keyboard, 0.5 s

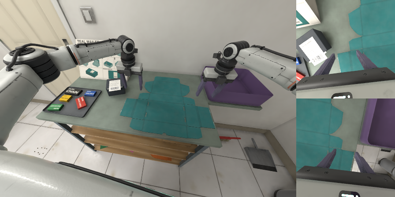R 337 408 414, 2 100 9, 99 0 -14, 78. L -94 410 484, 1 100 9, 99 0 -17, 89. Base. Head 14 47. Camera 513, 0 73 68, 100 0 0

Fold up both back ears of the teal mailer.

R> d4 f64 w11 k5 q2 j1 x78 L> a14 f63 w15 k5 e2 j1 x89
